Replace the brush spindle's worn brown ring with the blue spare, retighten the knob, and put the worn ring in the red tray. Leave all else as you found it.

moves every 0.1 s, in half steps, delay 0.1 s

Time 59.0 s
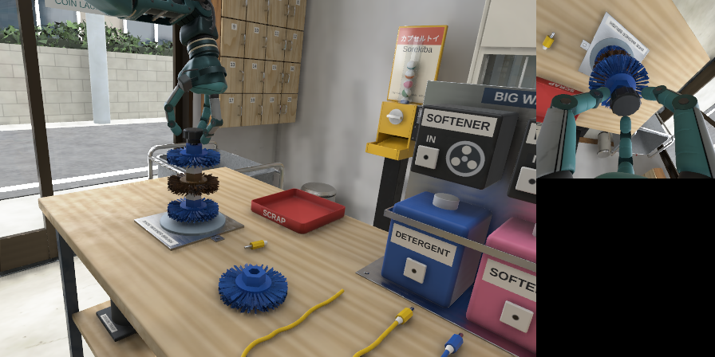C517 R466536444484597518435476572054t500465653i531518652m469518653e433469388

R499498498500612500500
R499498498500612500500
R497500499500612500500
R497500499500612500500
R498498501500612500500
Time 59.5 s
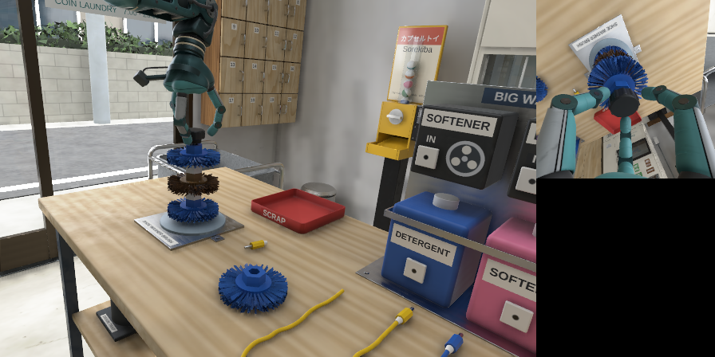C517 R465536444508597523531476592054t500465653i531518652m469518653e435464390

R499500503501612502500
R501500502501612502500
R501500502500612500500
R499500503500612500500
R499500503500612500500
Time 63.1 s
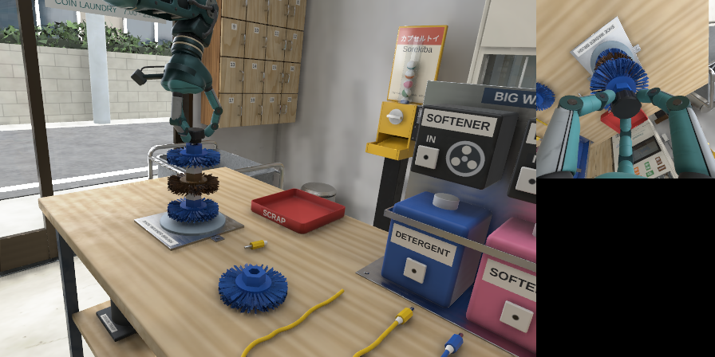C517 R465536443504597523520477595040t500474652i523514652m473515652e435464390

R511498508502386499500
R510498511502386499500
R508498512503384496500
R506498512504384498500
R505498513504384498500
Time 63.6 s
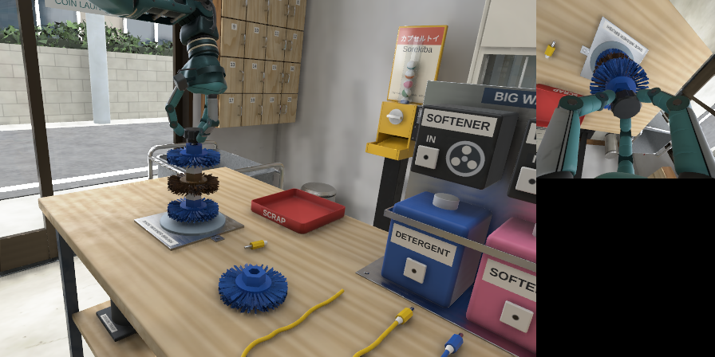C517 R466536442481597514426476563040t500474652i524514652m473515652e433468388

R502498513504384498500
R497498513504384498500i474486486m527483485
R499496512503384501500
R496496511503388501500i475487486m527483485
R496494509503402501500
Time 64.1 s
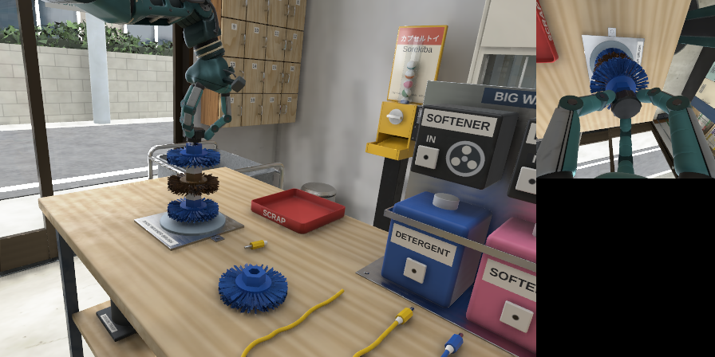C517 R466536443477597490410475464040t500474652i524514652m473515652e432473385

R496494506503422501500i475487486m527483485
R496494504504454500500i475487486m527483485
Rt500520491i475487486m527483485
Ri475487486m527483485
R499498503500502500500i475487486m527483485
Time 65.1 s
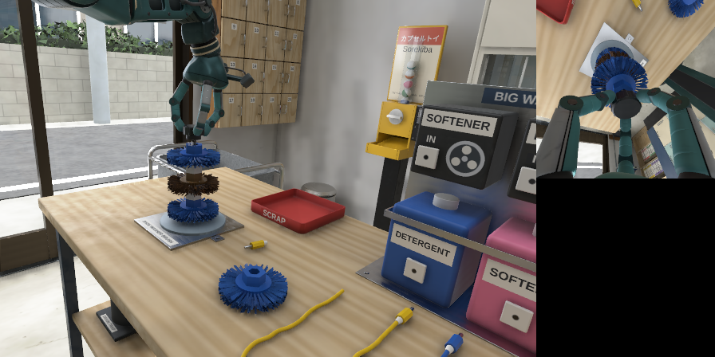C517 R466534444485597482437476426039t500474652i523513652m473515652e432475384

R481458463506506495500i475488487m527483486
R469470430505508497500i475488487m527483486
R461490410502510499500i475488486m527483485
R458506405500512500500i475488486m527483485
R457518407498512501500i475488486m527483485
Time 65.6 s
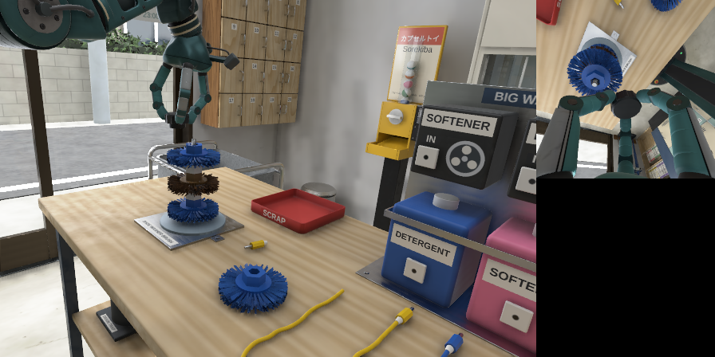C517 R459527429488599488431483429039t500474652i523513651m473515652e425489371

R458528409498512501500i475488487m527483486
R464544415498510501500i475488487m527483485
R466558421498508501500i475488487m527483485
R472572436498508501500i475488487m527483485
R477586451498506501500i475488487m527483485
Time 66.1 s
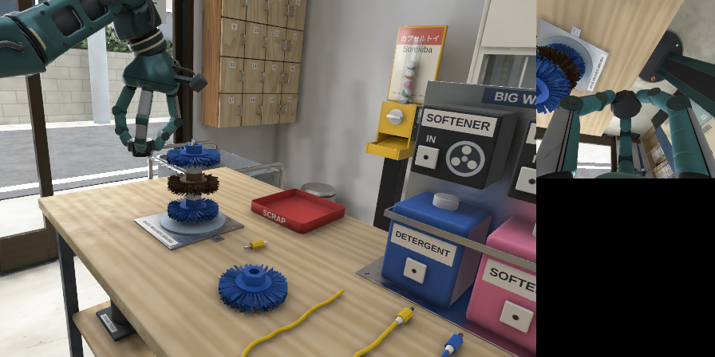C517 R449538406487598489425483436039t500474652i523513651m473515652e414503350

R485596467498504501500i475488487m527483485
R490600480i475488487m527483485
R495602491i475488487m527483485
R499600498i475488487m527483485
R500592500t499520491i475488487m527482485
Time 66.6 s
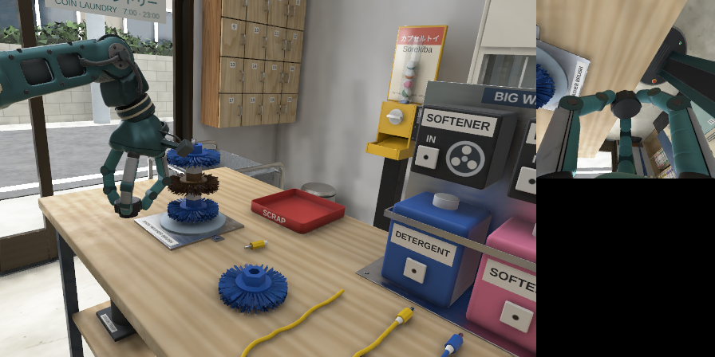C517 R446565400486598488423481438039t500474652i523513651m473515652e408506338

R500580500t499520491i474489487m527482485
R500562500t499520491i474489487m527482485
R500546500t499520491i474489487m527482485
R500532500t499520491i474489487m527482485
R500520500t499520491i474489487m527482485
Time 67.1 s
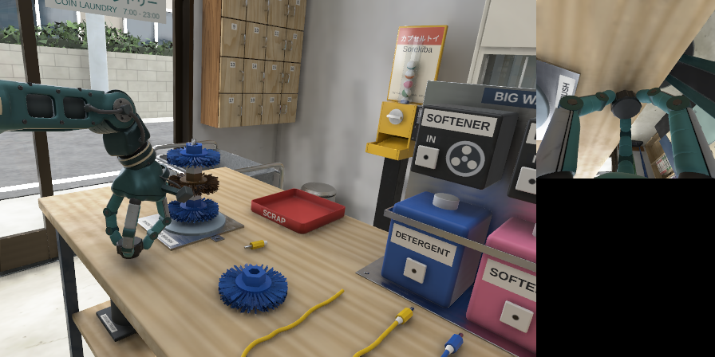C517 R446583399486598488423481438039t500474652i523513651m473515652e409506340

R500510500t499520491i474489487m527482485
Rt499520491i475489487m527482485
Rt499520491i475489487m527482485
Rt499520491i475489487m527482485
Rt499515494i480492491m521486490
R500500500500502500500t500505499i493497498m508495498
Rt500499500i501500500m499500500
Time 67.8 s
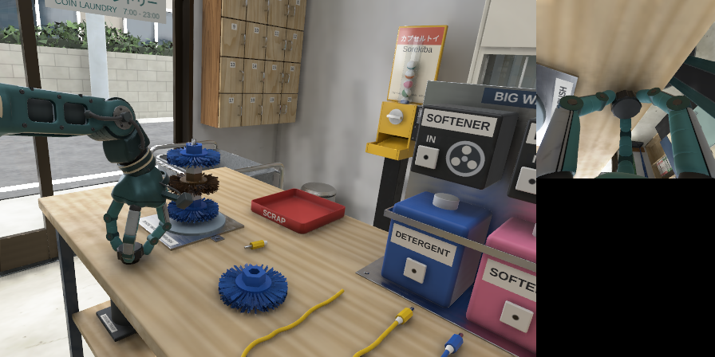C517 R446585400486598489423482438040t500474652i523514651m473515652e409506341

Rt500499500
Rt500498500i501501500m499501500
R500500500500502500500i501501500m499501500
R500496500t500493500i505503500m496503500
R500478500501500497500t500492500i507504500m494504500
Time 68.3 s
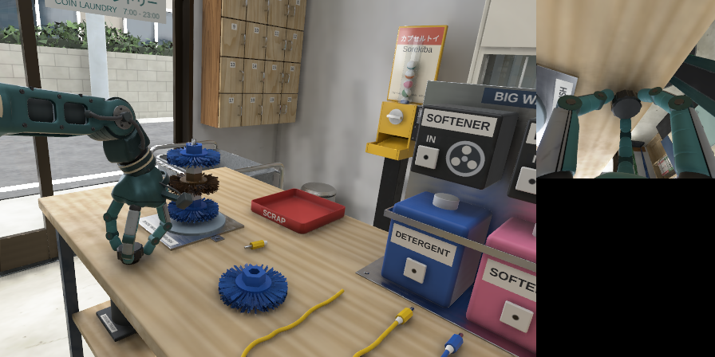C517 R446585400486598489423482439045t500471652i526515652m471517653e409506341

R500454500501498497500m496502500
R499426498501498497500m499500500
R499408498503498496500
R500398500503498496500
R500398504503500496500
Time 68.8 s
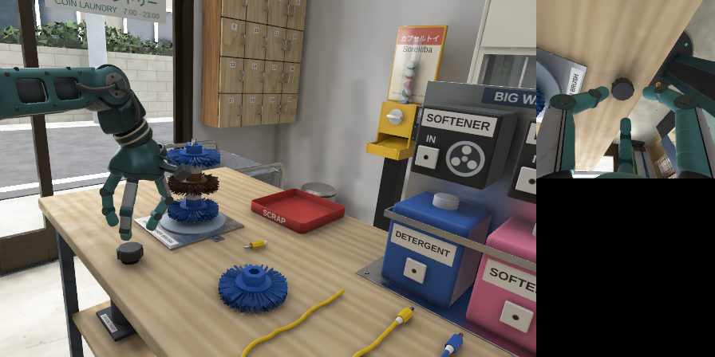C517 R446570399489599490423485438059t500463652i533519652m467519653e406507337

R504398512503504496500
R509400522503508496500
R517408538503510496500
R524418553503514496500
R532432567502520495500
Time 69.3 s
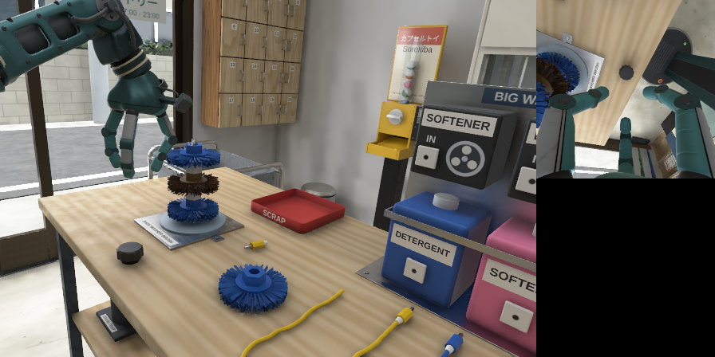C517 R448543404492600494419491442059t500463652i533519652m467519653e409505342

R535448578502522495500
R538464588504524494500
R540476592504526494500
R542484591504526494500
R540490587502524495500
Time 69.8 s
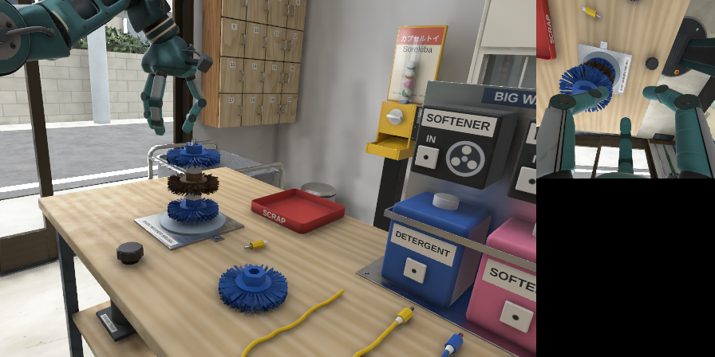C517 R457530426497600498408496460059t500463652i533519652m467519653e418496364

R533502573503520496500
R525514554503516496500
R515524530503510496500
R505524511
R501516502
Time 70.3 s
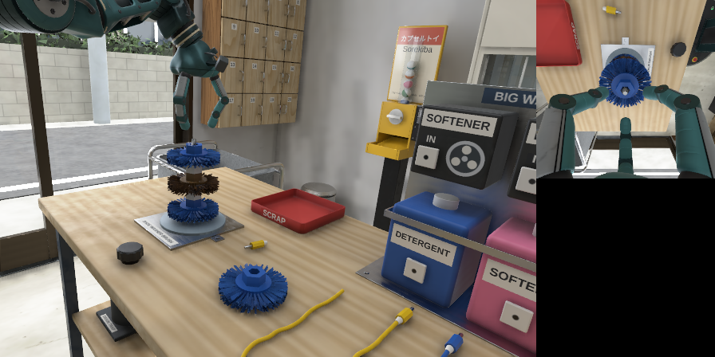C517 R465532444500600500403499476059t500463652i533519652m467519653e423483379

hold
R500502500500500500500
hold
R500500500
R500500500t500503500i498499501m503498500
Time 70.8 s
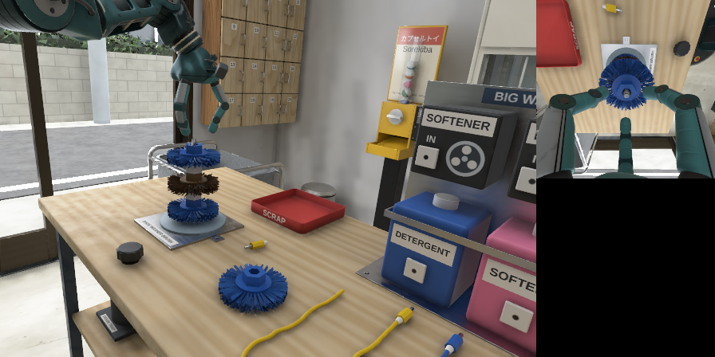C517 R466534444500600500403500477059t500463652i533519652m467519653e423483379

R499512498t500505500i496498501m505497500
R500526500t500505500i496498500
R502534499500502500500t500501500i498499500m501499500
R502536499t500506499i492496498m508496498
R500530500t500501500i498499500m502499500
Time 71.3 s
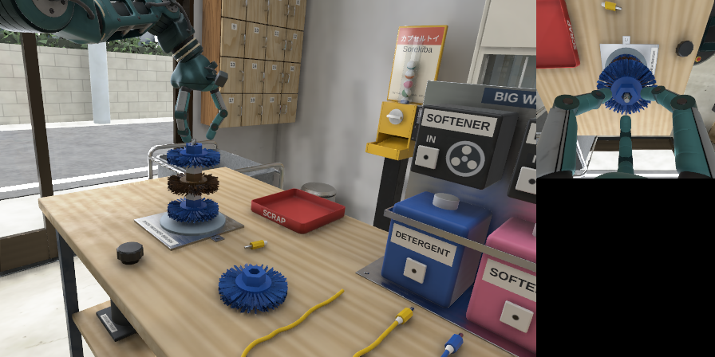C517 R466538444500600500403500477050t500468652i529517653m471517653e423484379

R500522500t500504499i495497498m506497498
R500512500t500498501i501501501m498501501
hold
Ri502501501
Rt500499500
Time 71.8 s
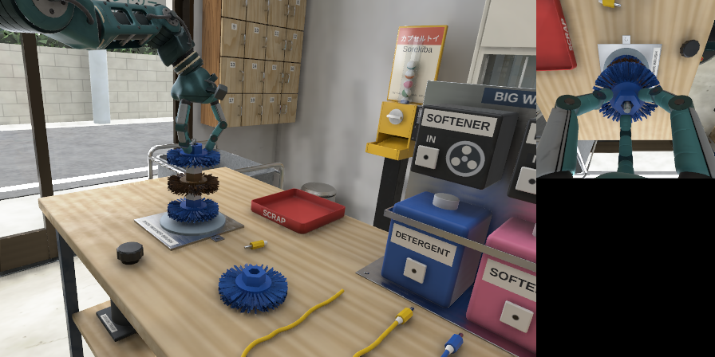C517 R466544444500600500403500477045t500469653i527515653m473515653e423484379

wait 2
Rt500506500i496497500m505497500
hold
Rm505497500
Rt500506500i496497500m505497500
Rt500506500i496497500m505497500
Rt500506500i498499500m505497500
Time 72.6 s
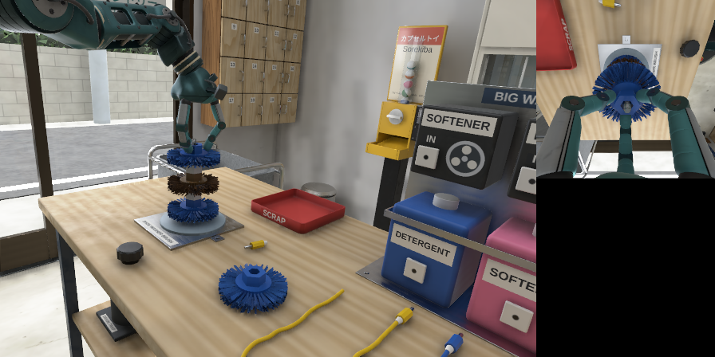C517 R466544444500600500403500477034t500475653i523513653m478512653e423484379

Rt500504499i495497498m506497498
Rt500512494i484491492m516491491
Rt500519490i475486486m524486485
Rt500515492i480488489m520489488
R500488500m519489489
R500466500
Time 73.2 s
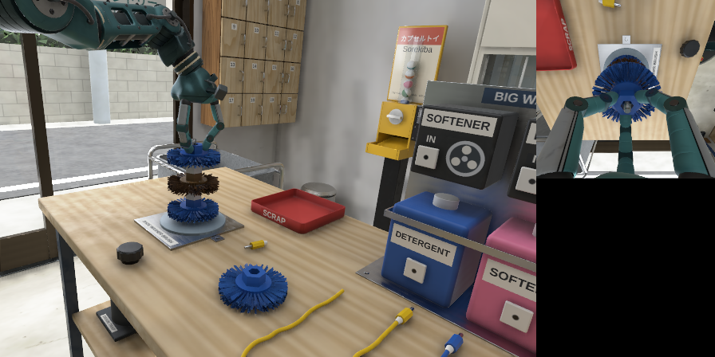C517 R466544444500600500403500477028t500479652i521512652m481511652e423484379

R500448500
R500438500
R496434500t500515493i479488489m521489488
R487430500500496500500t500516492i478487488m522488487
R460442500500490500500t500518491i476486486m524486485
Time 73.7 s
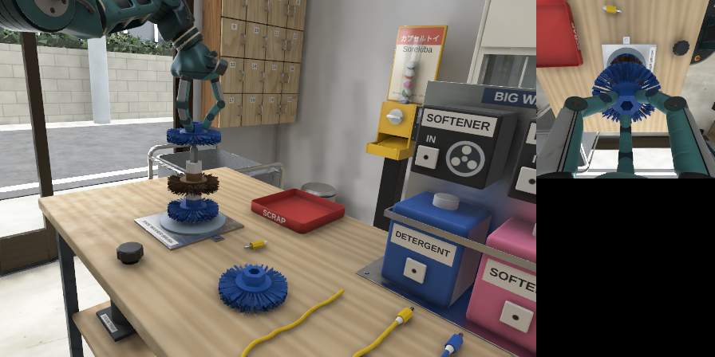C517 R465530444500600500403500477028t500479652i521512652m481511652e423483380

R426470500498482501500t500520490i473485484m527485483
R401494499498476501500
R394504498500474500500m526485483
R394510500500476500500
R397516501498476501500
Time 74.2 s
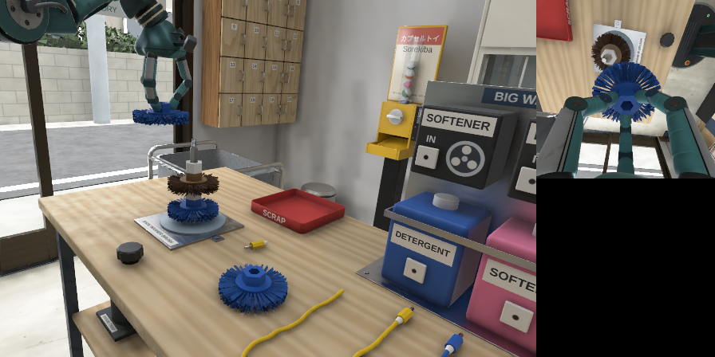C517 R445523444500600500408500461028t500479652i521512652m481511652e413488377

R403530500498476501500
R410546499501478502500
R421564500501480502500
R439580499500484500500
R457592499500490500500
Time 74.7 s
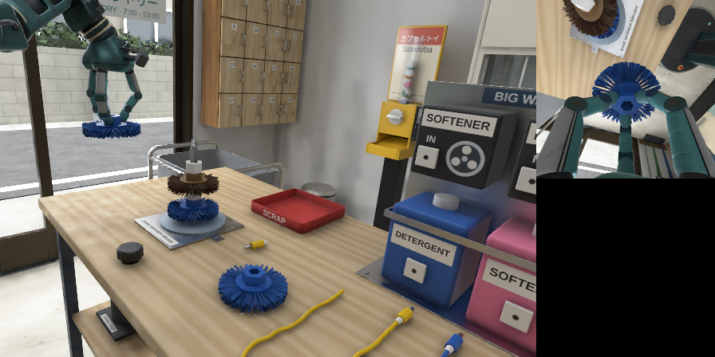C517 R420533444500600500418500442028t500479652i521512652m481511652e402494370

R475600499501494502500
R488602499
R497604499
R500598500
R501588502
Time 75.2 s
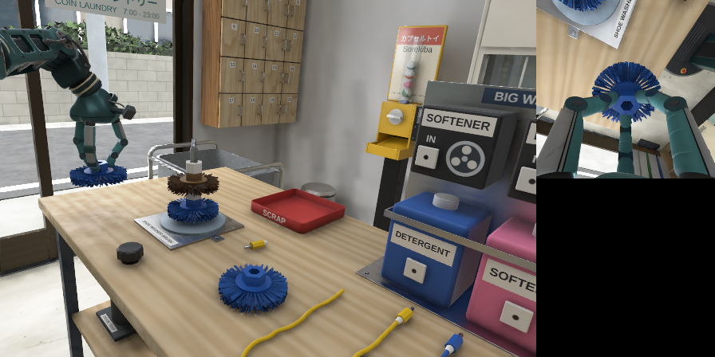C517 R413561443500600499422500438028t500479652i521512652m481511652e399497367

R501572502
R502556499
R502540499
R502526499
R500516500
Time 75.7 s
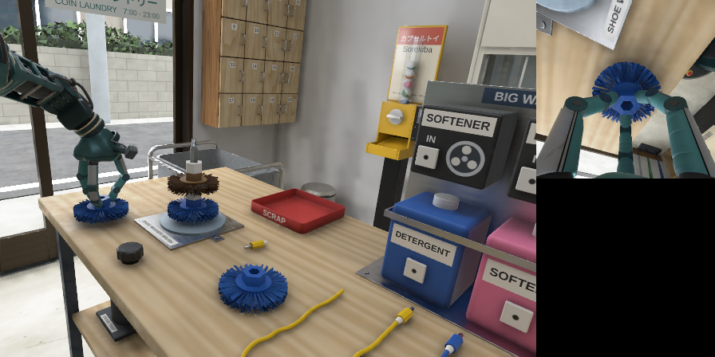C517 R413579443500600500422500438028t500479652i521512652m481511652e399493373

hold
Rm527486484
Rm527486484
Rm527486484
Rt500510495i486492493m514493493
Rt500501500i499500500m501500500
Rt500499500i501500500m499500500
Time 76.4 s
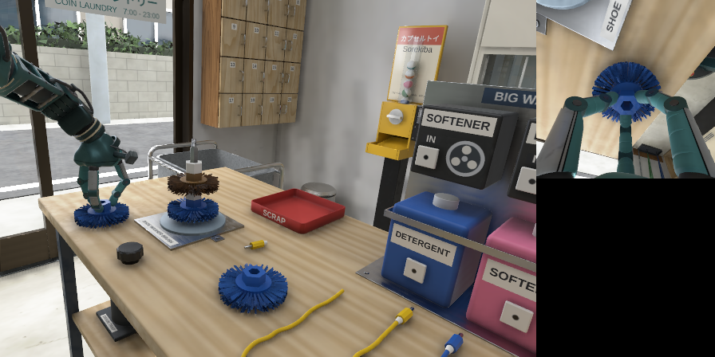C517 R413581443500600500422500438029t500479652i521512652m481511652e399491375

R500500500500502500500t500499500i501501500m499501500
Rt500498500i501501500m499501500
Rt500498500i502501500m498501500
R500488500t500491500i507504500m492504500
R500466500500498500500m493504500
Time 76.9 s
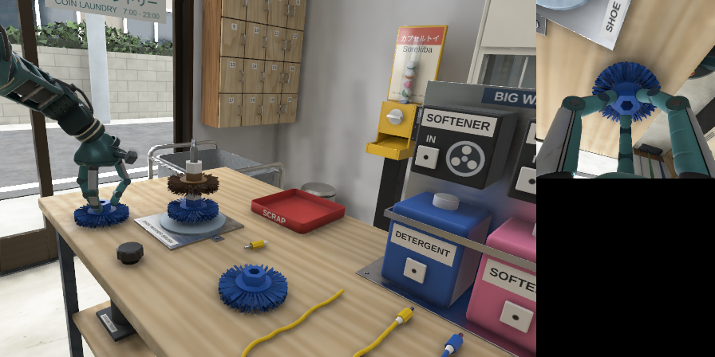C517 R413581443500600500421500439035t500475652i524514653m478513653e399491375

R502438499i503502500
R501412497
R502398499
R506394499
R519396502497504499500
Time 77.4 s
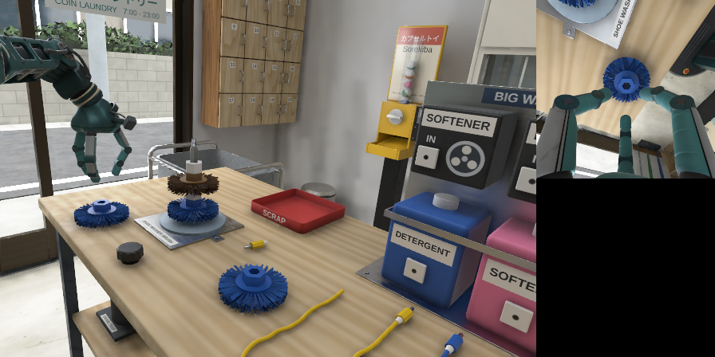C517 R413560443500600501422500438048t500468652i528516652m472516653e399497367

R534402501497510499500
R553410502500514500500
R570422500500516500500
R583438500498520501500
R595456501498524501500
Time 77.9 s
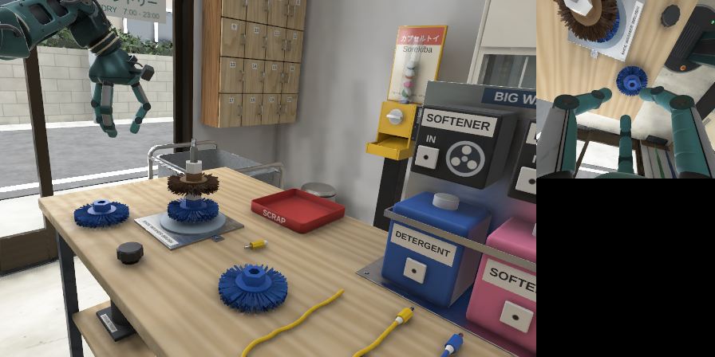C517 R427536443500600500415500447048t500468652i528516652m472516653e404495369

R601470500500524500500
R604480501499524498500
R606488500499526498500
R606492500502526499500
R588510500502522499500
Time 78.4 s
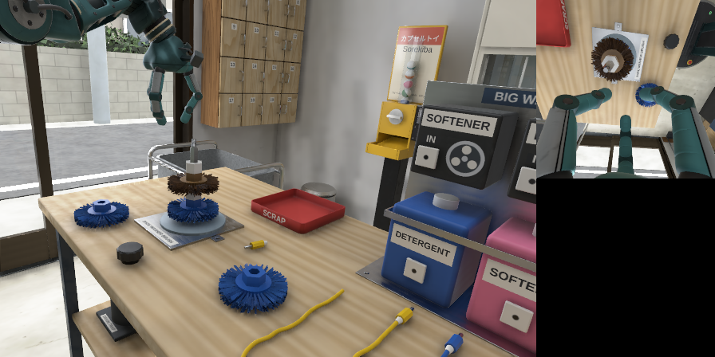C517 R455529444500600500405500469048t500468652i528516652m472516653e416488377

R558542500499514498500
R529564499499506498500
R507570501
R498568501
R498568501
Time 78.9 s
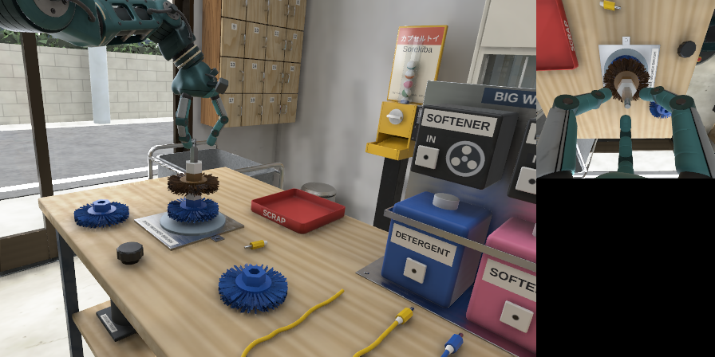C517 R466543444500600499403500477048t500468652i528516652m472516653e423483379

R500558500
R500540500
R500524500
hold
hold
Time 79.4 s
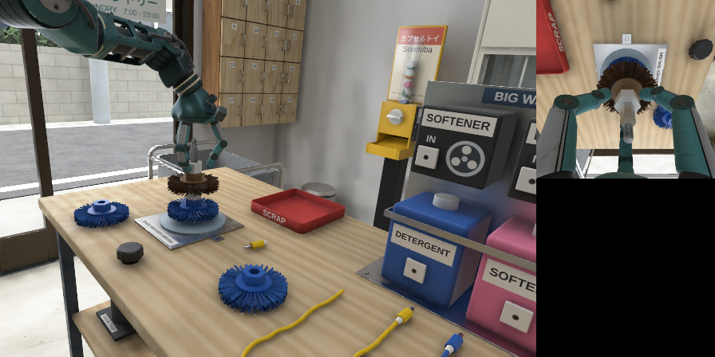C517 R466554444500600499403500477048t500468652i528516652m472516653e423482381

hold
hold
Rt500505500i496497500m505497500
hold
Rt500505500i496497500m505497500
Rt500505500i496497500m505497500
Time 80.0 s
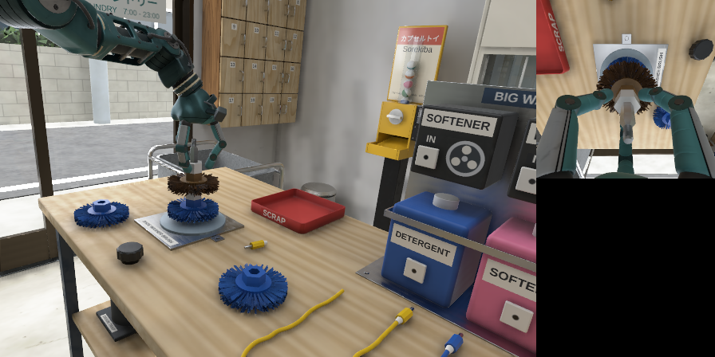C517 R466554444500600500403500477042t500471652i525515653m475515653e423482381

Rt500505500i496497500m505497500
Rt500505500i496497500m505497500
Rt500505500i499500500m506497500
Rt500501500i498499499m503498499
Rt500508496i487493494m513493493
